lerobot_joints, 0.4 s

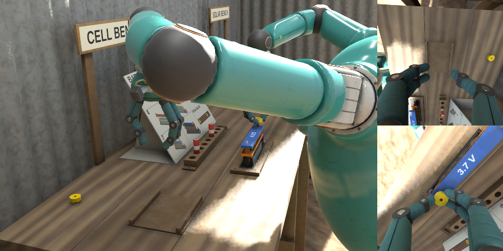R joints 115 69 -84 126 -78 80 -158, 383 -145 958, 0 0 -100, 52 85 0, 16, tips 0 -17 145, 12 16 146, -12 17 146. L joints 110 102 -74 121 -68 94 61, 382 337 1042, 0 0 -100, 96 27 0, 41, tips 0 29 145, 12 -28 147, -12 -28 147. Torso joints 437. Base. Camera -141 905 1322, 58 -76 -31, -80 -59 -4
{"right_j1.pos": 114.6, "right_j2.pos": 68.9, "right_j3.pos": -84.4, "right_j4.pos": 126.4, "right_j5.pos": -77.7, "right_j6.pos": 80.3, "right_j7.pos": -157.7, "right_grip.pos": 13, "right_thumb_x.pos": 0.0, "right_thumb_y.pos": -17.0, "right_thumb_z.pos": 144.7, "right_index_x.pos": 11.5, "right_index_y.pos": 15.7, "right_index_z.pos": 146.1, "right_middle_x.pos": -11.5, "right_middle_y.pos": 16.7, "right_middle_z.pos": 145.9, "left_j1.pos": 110.4, "left_j2.pos": 101.5, "left_j3.pos": -74.4, "left_j4.pos": 121.3, "left_j5.pos": -68.4, "left_j6.pos": 93.5, "left_j7.pos": 61.3, "left_grip.pos": 32, "left_thumb_x.pos": 0.0, "left_thumb_y.pos": 29.3, "left_thumb_z.pos": 145.4, "left_index_x.pos": 11.5, "left_index_y.pos": -28.4, "left_index_z.pos": 146.7, "left_middle_x.pos": -11.5, "left_middle_y.pos": -28.4, "left_middle_z.pos": 146.8, "t1.pos": 437.1, "forward.pos": 0.0, "left.pos": 0.0, "turn_left.pos": 0.0}

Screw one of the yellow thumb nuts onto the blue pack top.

{"right_j1.pos": 113.7, "right_j2.pos": 68.6, "right_j3.pos": -84.8, "right_j4.pos": 126.8, "right_j5.pos": -78.7, "right_j6.pos": 79.7, "right_j7.pos": -157.1, "right_grip.pos": 1, "right_thumb_x.pos": 0.0, "right_thumb_y.pos": 2.8, "right_thumb_z.pos": 135.7, "right_index_x.pos": 11.5, "right_index_y.pos": 0.5, "right_index_z.pos": 140.5, "right_middle_x.pos": -11.5, "right_middle_y.pos": 0.5, "right_middle_z.pos": 139.6, "left_j1.pos": 110.4, "left_j2.pos": 101.6, "left_j3.pos": -74.4, "left_j4.pos": 121.3, "left_j5.pos": -68.4, "left_j6.pos": 93.5, "left_j7.pos": 61.3, "left_grip.pos": 32, "left_thumb_x.pos": 0.0, "left_thumb_y.pos": 28.7, "left_thumb_z.pos": 145.3, "left_index_x.pos": 11.5, "left_index_y.pos": -28.5, "left_index_z.pos": 146.7, "left_middle_x.pos": -11.5, "left_middle_y.pos": -28.5, "left_middle_z.pos": 146.8, "t1.pos": 437.1, "forward.pos": -0.1, "left.pos": -0.1, "turn_left.pos": 0.0}
